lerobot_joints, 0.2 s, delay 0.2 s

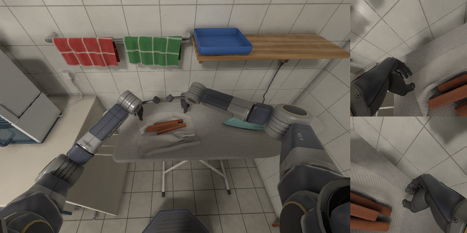R joints 25 73 -92 71 -135 57 -126, 636 -91 928, 0 0 -100, 100 7 0, 22, tips 15 28 124, 21 65 126, 4 66 125, -12 66 122, -28 68 109. L joints 28 50 -65 82 17 -80 51, 599 145 927, -1 0 -100, -98 -21 1, 22, tips 15 -28 124, 21 -65 125, 4 -65 125, -13 -66 121, -28 -68 109. Torso joints 637. Base. Camera 112 -5 1494, 64 -4 -77, -7 -100 0
{"right_j1.pos": 24.5, "right_j2.pos": 72.8, "right_j3.pos": -92.2, "right_j4.pos": 70.8, "right_j5.pos": -135.5, "right_j6.pos": 57.2, "right_j7.pos": -126.0, "right_grip.pos": 23, "right_thumb_x.pos": 14.9, "right_thumb_y.pos": 28.3, "right_thumb_z.pos": 124.3, "right_index_x.pos": 20.7, "right_index_y.pos": 65.2, "right_index_z.pos": 125.5, "right_middle_x.pos": 4.1, "right_middle_y.pos": 65.5, "right_middle_z.pos": 125.0, "right_ring_x.pos": -12.3, "right_ring_y.pos": 65.9, "right_ring_z.pos": 121.7, "right_little_x.pos": -27.7, "right_little_y.pos": 68.3, "right_little_z.pos": 109.3, "left_j1.pos": 27.8, "left_j2.pos": 49.6, "left_j3.pos": -65.2, "left_j4.pos": 81.6, "left_j5.pos": 16.9, "left_j6.pos": -79.6, "left_j7.pos": 50.8, "left_grip.pos": 23, "left_thumb_x.pos": 15.1, "left_thumb_y.pos": -28.4, "left_thumb_z.pos": 124.5, "left_index_x.pos": 20.9, "left_index_y.pos": -65.2, "left_index_z.pos": 125.4, "left_middle_x.pos": 4.0, "left_middle_y.pos": -65.1, "left_middle_z.pos": 125.4, "left_ring_x.pos": -12.9, "left_ring_y.pos": -66.5, "left_ring_z.pos": 121.3, "left_little_x.pos": -27.9, "left_little_y.pos": -67.7, "left_little_z.pos": 109.1, "t1.pos": 637.5, "forward.pos": 0.0, "left.pos": 0.0, "turn_left.pos": 0.0}

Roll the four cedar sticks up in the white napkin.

{"right_j1.pos": 23.9, "right_j2.pos": 72.5, "right_j3.pos": -92.2, "right_j4.pos": 69.3, "right_j5.pos": -135.6, "right_j6.pos": 56.2, "right_j7.pos": -126.3, "right_grip.pos": 23, "right_thumb_x.pos": 14.6, "right_thumb_y.pos": 28.1, "right_thumb_z.pos": 124.8, "right_index_x.pos": 20.7, "right_index_y.pos": 65.4, "right_index_z.pos": 125.6, "right_middle_x.pos": 4.1, "right_middle_y.pos": 65.6, "right_middle_z.pos": 125.0, "right_ring_x.pos": -12.3, "right_ring_y.pos": 65.9, "right_ring_z.pos": 121.7, "right_little_x.pos": -27.6, "right_little_y.pos": 68.2, "right_little_z.pos": 109.3, "left_j1.pos": 27.4, "left_j2.pos": 49.6, "left_j3.pos": -65.1, "left_j4.pos": 80.3, "left_j5.pos": 16.7, "left_j6.pos": -78.5, "left_j7.pos": 50.7, "left_grip.pos": 23, "left_thumb_x.pos": 15.0, "left_thumb_y.pos": -28.1, "left_thumb_z.pos": 124.5, "left_index_x.pos": 20.9, "left_index_y.pos": -65.3, "left_index_z.pos": 125.0, "left_middle_x.pos": 4.0, "left_middle_y.pos": -64.5, "left_middle_z.pos": 125.0, "left_ring_x.pos": -12.9, "left_ring_y.pos": -66.4, "left_ring_z.pos": 121.3, "left_little_x.pos": -27.8, "left_little_y.pos": -68.2, "left_little_z.pos": 109.1, "t1.pos": 637.5, "forward.pos": -0.1, "left.pos": 0.2, "turn_left.pos": 0.0}
